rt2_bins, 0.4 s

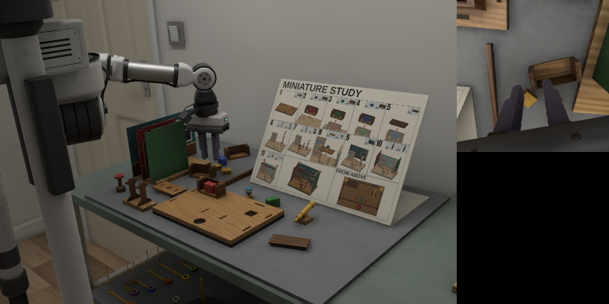R 696 139 81, 1 0 -100, -32 95 0, 26. Base. Camera -173 -848 543, 65 68 -33, 71 -70 -7

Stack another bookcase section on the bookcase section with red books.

0 128 128 102 128 128 128 195 128 128 128
